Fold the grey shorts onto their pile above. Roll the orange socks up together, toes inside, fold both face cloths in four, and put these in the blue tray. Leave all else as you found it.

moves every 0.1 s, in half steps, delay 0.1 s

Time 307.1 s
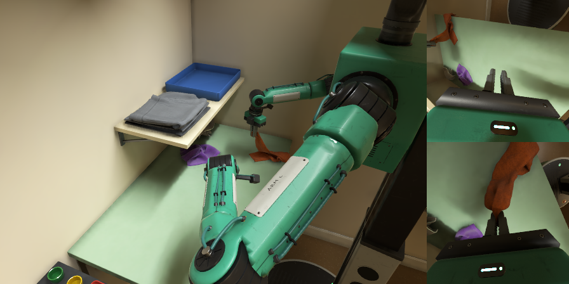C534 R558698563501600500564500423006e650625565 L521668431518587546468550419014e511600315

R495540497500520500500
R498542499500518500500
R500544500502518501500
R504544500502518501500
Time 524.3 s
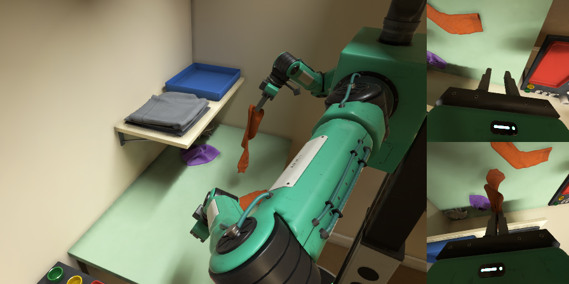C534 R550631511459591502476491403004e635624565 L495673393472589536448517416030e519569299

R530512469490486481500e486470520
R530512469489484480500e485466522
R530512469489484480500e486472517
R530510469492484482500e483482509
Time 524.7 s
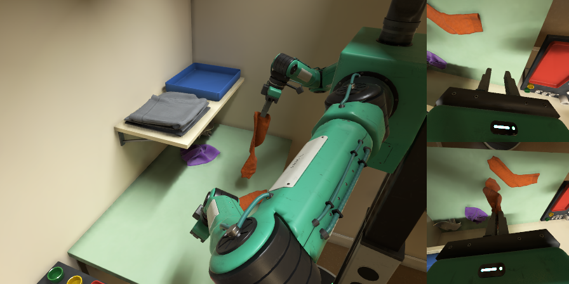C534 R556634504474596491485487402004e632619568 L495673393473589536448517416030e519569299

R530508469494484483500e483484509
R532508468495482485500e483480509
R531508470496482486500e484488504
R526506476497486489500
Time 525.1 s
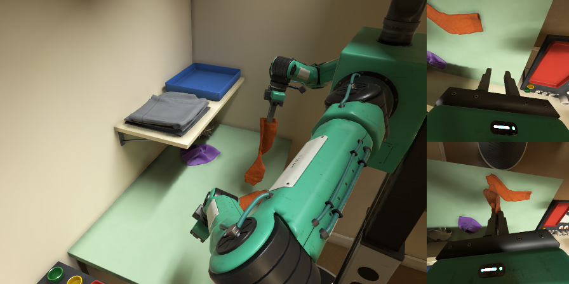C534 R562636497487598485496484401004e628615570 L494673393472589536448517416030e519569299

R518502485497492494500
R511500493498496496500
R505500499
hold
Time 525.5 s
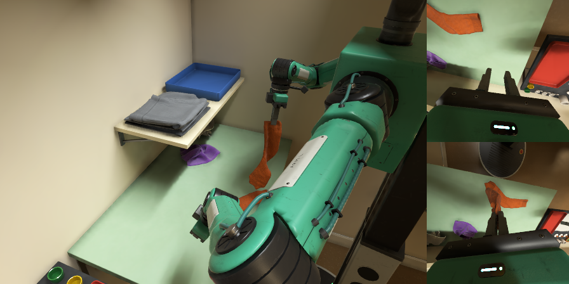C534 R565637494493598482501482402004e626615570 L494673393472589536448518416030e519569299

hold
hold
hold
hold
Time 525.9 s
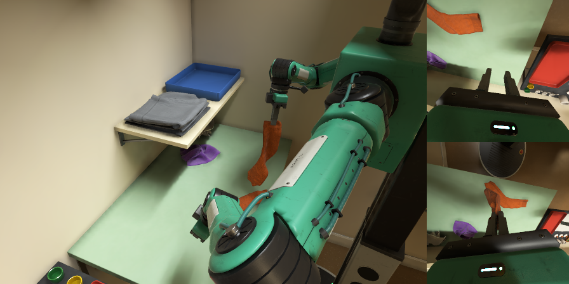C534 R565637494493598482501482402004e626615570 L494673393472589536448518416030e519569299

hold
hold
hold
hold
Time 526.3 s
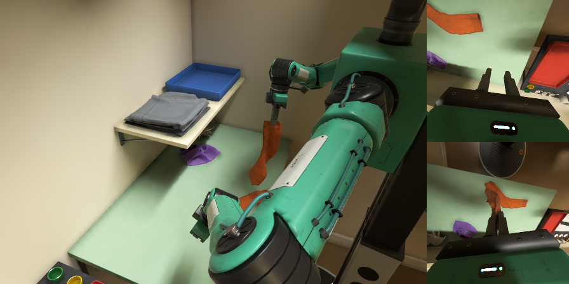C534 R565637494493598483501483402004e626615570 L495673393472589536448518416030e519569299

hold
hold
hold
hold
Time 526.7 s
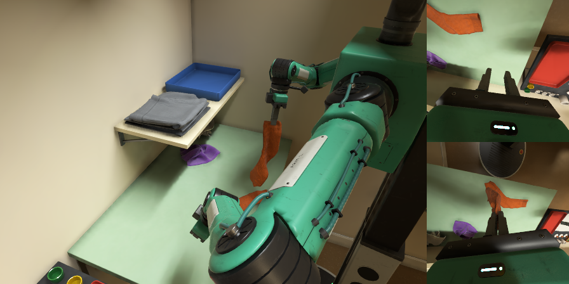C534 R565637494493598483501483402004e626615570 L495673393472589536448518416030e519569299

hold
hold
hold
hold
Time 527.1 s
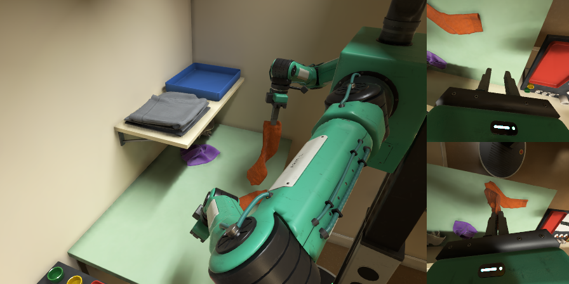C534 R565637494493598483501483402004e626615570 L494673393472589536448518416030e519569299

hold
hold
hold
hold
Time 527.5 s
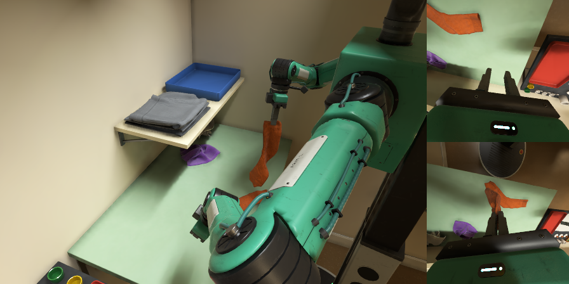C534 R565637494493598483501483402004e626615570 L495673393472589536448518416030e519569299

hold
hold
hold
hold
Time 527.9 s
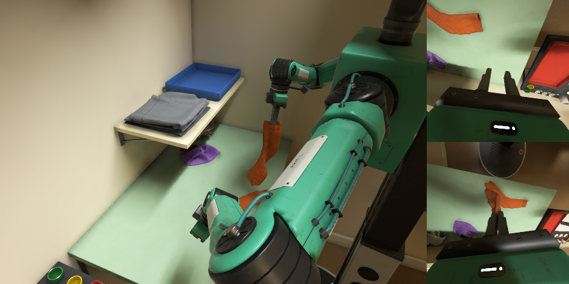C534 R565637494493598483501483402004e626615570 L494673393472589536448518416030e519569299

hold
hold
hold
hold
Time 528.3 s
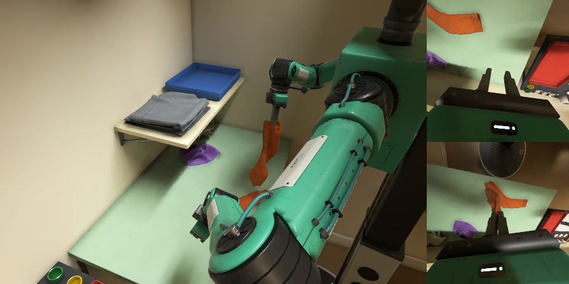C534 R565637494493598483501483402004e626615570 L495673393472589536448518416030e519569299

hold
hold
hold
hold
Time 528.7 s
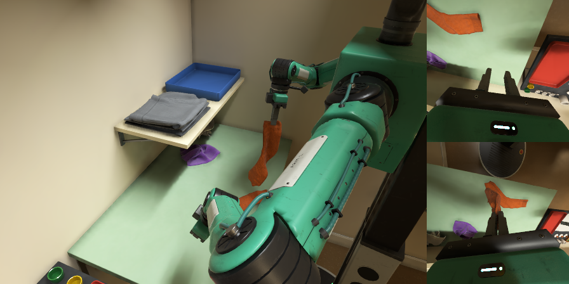C534 R565637494493598483501483402004e626615570 L494673393472589536448518416030e519569299

hold
hold
R502500501502492501500
R502500501502484501500
R500500500503476502500e485478510
